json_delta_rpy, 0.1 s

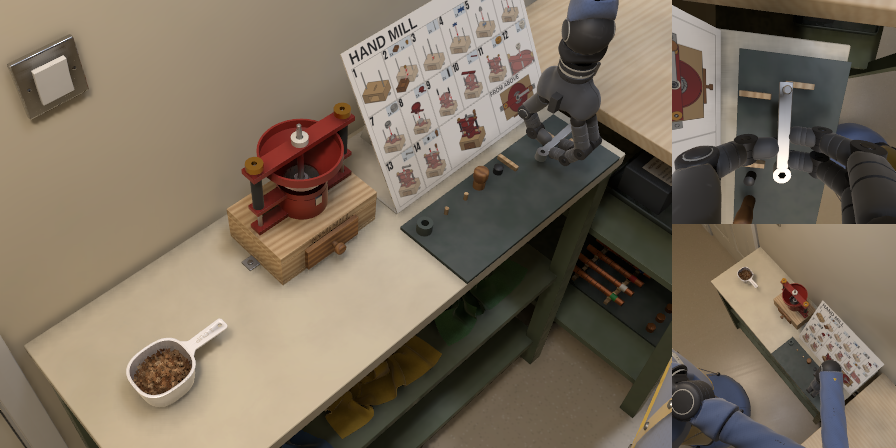R 475 -561 47, 1 0 -100, -98 20 -1, 8, tips 0 -17 157, 15 13 160, -15 14 159. Base. Camera 244 515 1095, 34 -53 -78, -84 -55 0

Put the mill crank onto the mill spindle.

{"arm": {"position": {"x": 15.2, "y": 17.1, "z": 12.6}, "rotation": {"roll": 0.1, "pitch": -0.1, "yaw": 5.1}, "grip": 0.00}}
